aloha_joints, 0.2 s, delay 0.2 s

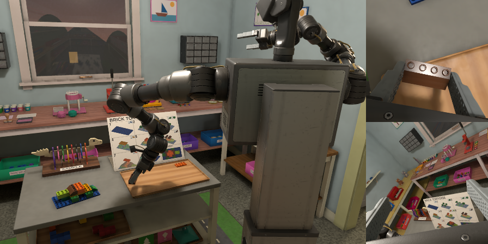R joints 99 24 -50 127 -64 -27 -21, 488 33 696, 55 82 -16, 71 -56 -43, 110. L joints 64 62 -118 113 -77 -52 61, 287 550 73, 4 54 -84, 100 -6 1, 62. Torso joints 836. Base. Camera -878 340 738, 95 -2 -31, -1 -100 2
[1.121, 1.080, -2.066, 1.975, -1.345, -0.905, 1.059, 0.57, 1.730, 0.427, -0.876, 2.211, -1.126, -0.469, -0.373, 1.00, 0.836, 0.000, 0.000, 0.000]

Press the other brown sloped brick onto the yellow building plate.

[1.199, 1.291, -1.998, 1.807, -1.265, -0.689, 0.888, 0.48, 1.726, 0.429, -0.875, 2.210, -1.123, -0.468, -0.378, 1.00, 0.837, 0.000, 0.000, 0.000]
